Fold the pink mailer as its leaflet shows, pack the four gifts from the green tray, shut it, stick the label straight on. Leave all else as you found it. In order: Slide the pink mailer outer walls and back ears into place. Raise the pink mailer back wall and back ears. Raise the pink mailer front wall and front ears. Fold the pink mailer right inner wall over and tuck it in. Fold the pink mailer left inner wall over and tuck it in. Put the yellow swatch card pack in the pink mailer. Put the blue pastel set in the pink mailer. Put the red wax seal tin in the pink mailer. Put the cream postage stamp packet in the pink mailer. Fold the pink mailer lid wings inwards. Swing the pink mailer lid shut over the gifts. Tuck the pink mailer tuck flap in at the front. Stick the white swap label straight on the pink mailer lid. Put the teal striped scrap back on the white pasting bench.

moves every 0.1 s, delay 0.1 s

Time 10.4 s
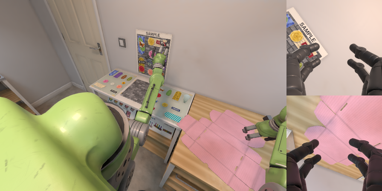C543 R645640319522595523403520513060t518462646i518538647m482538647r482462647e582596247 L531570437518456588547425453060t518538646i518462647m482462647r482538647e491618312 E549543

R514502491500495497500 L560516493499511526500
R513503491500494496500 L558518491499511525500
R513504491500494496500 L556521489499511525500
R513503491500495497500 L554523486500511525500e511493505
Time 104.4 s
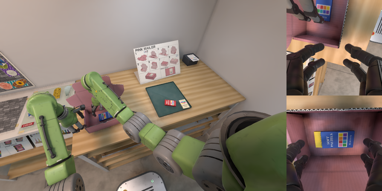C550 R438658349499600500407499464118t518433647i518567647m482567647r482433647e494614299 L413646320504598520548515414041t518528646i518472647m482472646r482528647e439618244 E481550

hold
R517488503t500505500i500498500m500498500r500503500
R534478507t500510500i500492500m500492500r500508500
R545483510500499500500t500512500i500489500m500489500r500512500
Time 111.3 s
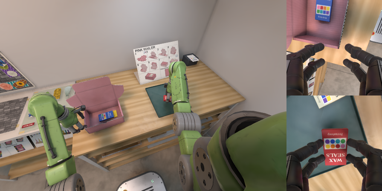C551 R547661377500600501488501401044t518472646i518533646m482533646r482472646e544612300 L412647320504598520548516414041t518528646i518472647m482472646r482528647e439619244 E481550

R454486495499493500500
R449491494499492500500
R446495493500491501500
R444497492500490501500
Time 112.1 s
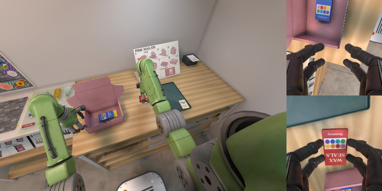C551 R503654371501600500513500401044t518472646i518533646m482533646r482472646e527608300 L412647320504598520548516414041t518528646i518472647m482472646r482528647e439619244 E481550

R442498478500489501500
R444498475500490501500
R444497474500491501500
R444497475500493501500
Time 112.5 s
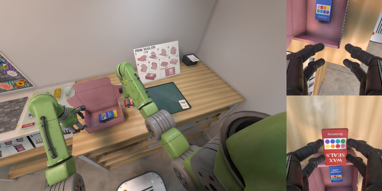C551 R474653361501600500531500405044t518472646i518533646m482533646r482472646e516607298 L413647320504598520548515414041t518528646i518472647m482472646r482528647e439619244 E481550

R445498477500495501500
R446499479
R448499482e470489501 Le499501501
R451504485e471490502
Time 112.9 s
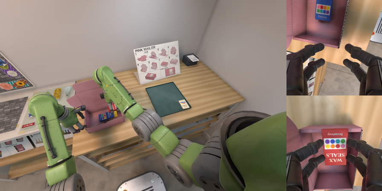C551 R450653352501600500536500407044t518472646i518533646m482533646r482472646e504606297 L413647320504598520548516414041t518528646i518472647m482472646r482528647e439619244 E481550

R457512488e473495502
R473525494
R489534500
R499538502
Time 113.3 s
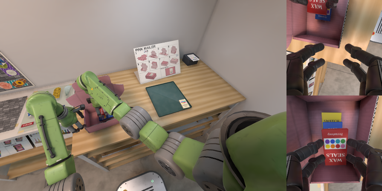C550 R435659348501600500536499407044t518472646i518533646m482533646r482472646e493602298 L413645320504598520548516414041t518528646i518472647m482472646r482528647e440618244 E481550

R502533502
R503519502
R502506501
hold
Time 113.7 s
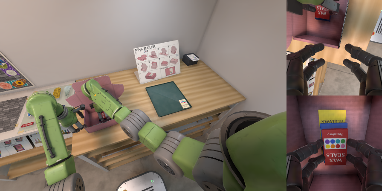C551 R434671348500600500536500407044t518472646i518533646m482533646r482472646e492607298 L413645320504598520548516414041t518528646i518472647m482472646r482528647e439618244 E481550

hold
hold
hold
R503500500
R503500500
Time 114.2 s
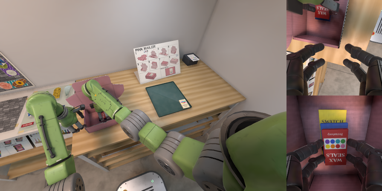C551 R434671348500600500536500407044t518472646i518533646m482533646r482472646e493608298 L413645320504598520548515414041t518528646i518472647m482472646r482528647e439618244 E481550

R503500500
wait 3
R501502499t500507499i500489498m500489498r500510498
R501503499t500499500i500499500m500499500r500501500
Ri500501500m500501500r500499500
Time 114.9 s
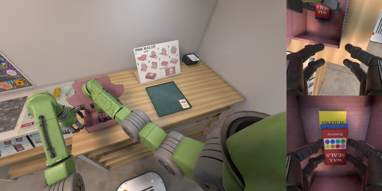C550 R434671349500600500536500407045t518472646i518533646m482533646r482472646e493608298 L413645320504598520548515414041t518528646i518472647m482472646r482528647e439618244 E481550

Rt500499500i500501500m500501500r500499500
Rt500498500i500502500m500502500r500498500
R502497500t500497500i500502500m500503500r500498500
R503482499t500490500i500509500m500509500r500490500
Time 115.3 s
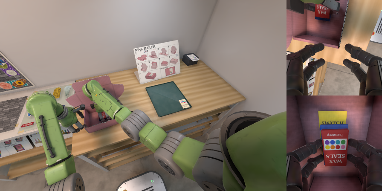C551 R434672349500600500536500407049t518470646i518535646m482535646r482470646e493608298 L413646320504598520548515414041t518528646i518472647m482472646r482528647e439618244 E481550

R506467498t500486500i500513500m500513500r500485500
R513461499t500487500i500512500m500512500r500485500
R520461501t500492500i500506500m500506500r500491500
R531470506m500501500
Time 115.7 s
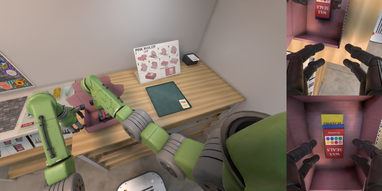C551 R437661349500600501536501407074t518456647i518546646m482547646r482456647e495605297 L413645320505598520548515414041t518528646i518472647m482472646r482528647e439618244 E481550

R540480510
R547490513
R550497515499501499500
R551500517499506499500
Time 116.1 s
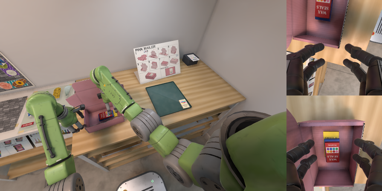C551 R452651353499600501536501407079t518453647i518548646m482548646r482453647e504604296 L413645320505598520548515414041t518528646i518472647m482472646r482528647e439618244 E481550

R550501519500512499500
R549501520500517499500
R548501520500519499500
R547500519500522499500
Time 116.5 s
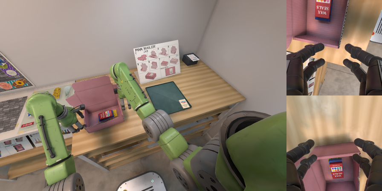C551 R471652359499600500525501403079t518453647i518548646m482548646r482453647e515607297 L413645320504598520548515414041t518528646i518472647m482472646r482528647e439618244 E481550

R547501517500524500500
R547501515500525500500
R548502512500526499500
R547501509500526499500
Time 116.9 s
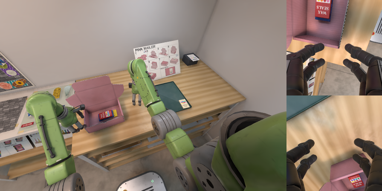C551 R493652368499600500486500401079t518453647i518548646m482548646r482453647e523609299 L413645320504598520548515414041t518528646i518472647m482472646r482528647e439618244 E481550

R547501508500527500500e518501502
R547501506500527500500
R547501505500527499500
R547501504500526499500
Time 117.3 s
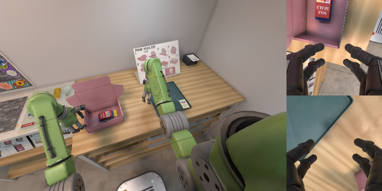C551 R514653372499600501448500415079t518453647i518548646m482548646r482453647e532611299 L412646320504598520548516414041t518528646i518472647m482472646r482528647e439618244 E481550

R547501504500525500500
R547501503500524500500
R546501502500522499500
R546501502500521499500
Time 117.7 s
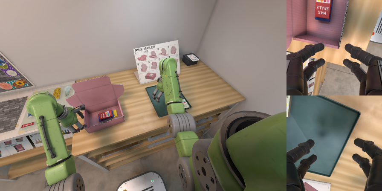C551 R534654374499600500420500440079t518453647i518548646m482548646r482453647e539613300 L412646320504598520548515414041t518528646i518472647m482472646r482528647e439618244 E481550

R545503501500519500500
R545504501500516500500
R545505501500514499500
R543508502500509499500
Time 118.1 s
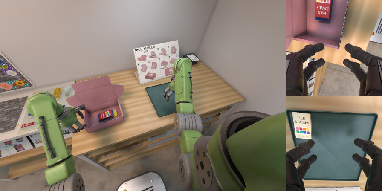C551 R554656375499600500406499465079t518453647i518548646m482548646r482453647e547614301 L412646320504598520548516414041t518528646i518472647m482472646r482528647e439618244 E481550

R540512501500504499500
R534517501
R526521501
R514515500
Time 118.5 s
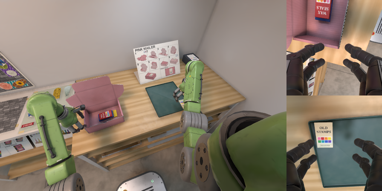C551 R571661376500600500404500474079t518453647i518548646m482548646r482453647e554616303 L412646320504598520548516414041t518528646i518472647m482472646r482528647e439618244 E481550

R503504499501500500500
R499498498
hold
R499501498
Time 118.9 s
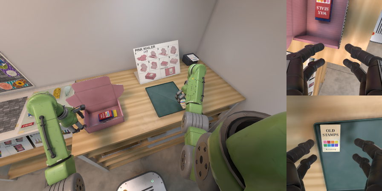C551 R575665376500600500403500474079t518453647i518548646m482548646r482453647e555618303 L412646320504598520548516414041t518528646i518472647m482472646r482528647e439618244 E481550

R498511497
R497521495500499500500
R497521495
R498514496500499499500
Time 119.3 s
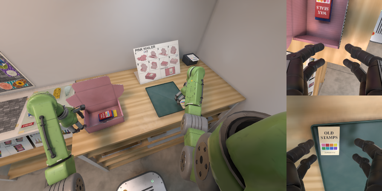C551 R574670375500600500404500473079t518453647i518548646m482548646r482453647e555620302 L412646320504598520548516414041t518528646i518472647m482472646r482528647e439618244 E481550

R499508498
R499504499
R499502499
R500501499
